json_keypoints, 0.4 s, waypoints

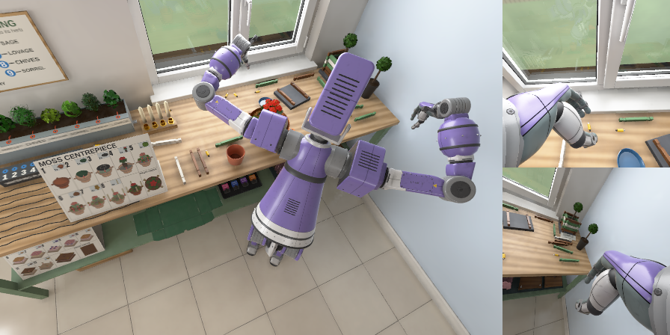R 423 -371 1156, 1 0 -100, 99 14 1, 22, tips 15 21 124, 15 73 125, 6 43 74, -10 40 66. L 527 476 1079, 31 -34 -89, -45 -88 18, 40, tips 15 -19 124, 23 -74 125, 6 -75 125, -10 -40 66. Base. Camera -592 74 1947, 52 13 -84, 37 -93 9
{"right": {"points": [422.1, -371.1, 1276.1, 402.1, -374.4, 1155.9, 443.9, -368.3, 1156.3], "thumb": [15.0, 20.8, 124.3], "index": [14.9, 72.7, 125.2], "middle": [6.1, 43.4, 73.9], "ring": [-9.7, 40.0, 65.6]}, "left": {"points": [489.3, 516.1, 1185.3, 513.3, 449.5, 1084.0, 540.1, 501.9, 1073.5], "thumb": [15.3, -19.5, 124.4], "index": [23.4, -73.9, 125.3], "middle": [6.2, -74.6, 125.3], "ring": [-9.9, -40.4, 66.2]}, "base": [0.0, 0.0, 0.000]}

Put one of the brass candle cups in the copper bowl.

{"right": {"points": [422.0, -371.0, 1276.2, 402.2, -374.3, 1156.0, 443.6, -368.3, 1156.3], "thumb": [15.5, 21.2, 124.3], "index": [14.6, 72.4, 125.1], "middle": [6.0, 43.5, 74.1], "ring": [-9.7, 40.4, 64.9]}, "left": {"points": [417.6, 623.9, 1150.9, 441.3, 566.0, 1044.3, 460.3, 621.6, 1034.9], "thumb": [15.4, -19.7, 124.4], "index": [23.4, -74.0, 125.3], "middle": [6.2, -74.7, 125.2], "ring": [-9.9, -40.4, 66.6]}, "base": [-0.1, 0.0, 0.000]}
